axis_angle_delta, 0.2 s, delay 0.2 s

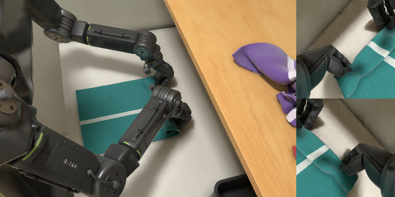R 495 -12 19, -18 5 -98, 97 19 -17, 2, tips 15 27 103, 18 41 105, 3 42 107, -11 39 102, -24 40 92. L 491 144 19, -18 -5 -98, -97 15 17, 1, tips 12 -25 104, 18 -37 104, 3 -39 105, -11 -38 102, -24 -40 92. Base. Camera 249 -491 851, 17 57 -81, 97 -24 4

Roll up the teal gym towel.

right position: 0.0 -0.1 0.4; rotation: 0.19 -0.98 -0.07 6.5; gripper: 0.0; thumb: 0.4 3.9 -2.2; index: -0.4 -2.6 -1.5; middle: 0.2 -1.7 -0.9; ring: 0.0 0.0 0.0; little: 0.0 0.1 0.0
left position: 0.0 0.1 0.4; rotation: -0.18 -0.98 0.07 6.6; gripper: 0.0; thumb: 0.7 -4.3 -2.5; index: -0.4 2.0 -1.3; middle: 0.2 1.3 -0.7; ring: 0.0 0.0 0.0; little: 0.0 0.0 0.0
